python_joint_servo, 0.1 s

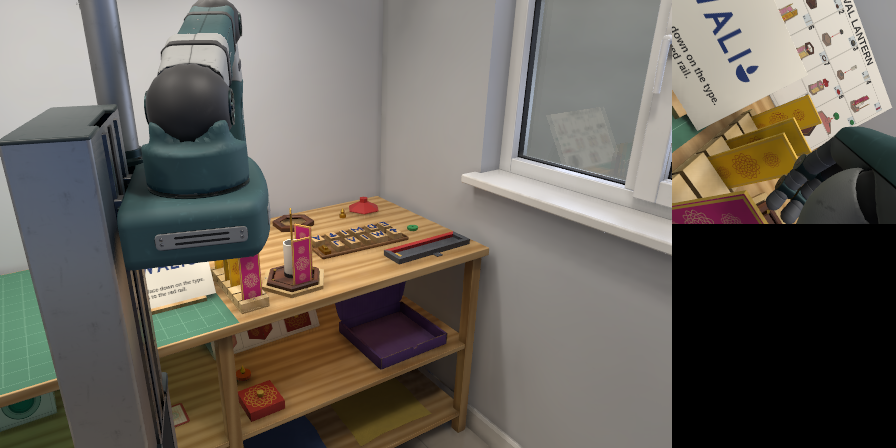R joints -81 67 107 -35 -33, 151 525 172, 35 10 -93, -28 96 0, 19, tips 15 30 125, 21 64 126, 4 64 125. Torso joints 936. Base. Camera 75 -738 729, 22 90 -37, 97 -24 -1
arm.servo_j([-1.409, 1.162, 1.866, -0.617, -0.575])
arm.gripper.move(0.019)
arm.move_thumb(0.015, 0.030, 0.125)
arm.move_index(0.021, 0.064, 0.126)
arm.move_middle(0.004, 0.064, 0.125)
torso.move(0.936)
base.move(0.000, 0.000, 0.000)

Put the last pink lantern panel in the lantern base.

arm.servo_j([-1.417, 1.216, 1.822, -0.626, -0.576])
